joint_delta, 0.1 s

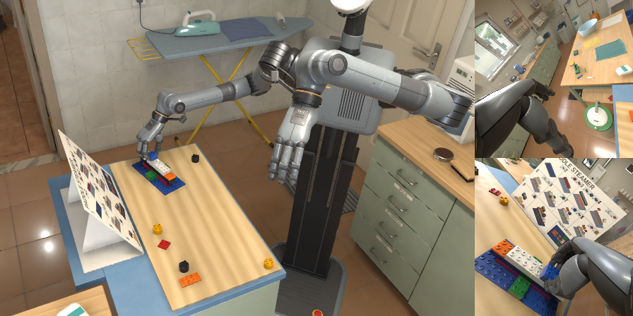R joints -43 22 42 111 55 -54 -17, 201 -634 95, 1 -1 -100, 91 -41 1, 25, tips 16 24 123, 25 66 124, 6 66 124, -13 42 56. L joints 104 40 -62 75 -107 91 -124, 592 -43 538, 0 0 -100, -100 0 0, 96, tips 17 13 122, 29 -106 123, 6 -107 125, -18 -107 121. Torso joints 830. Camera 1415 114 1191, -75 -25 -62, -35 93 5

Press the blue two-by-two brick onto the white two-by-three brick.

R508499492482498509493485t504531489i499485495m500484493r500500500 L502495499494499500499500
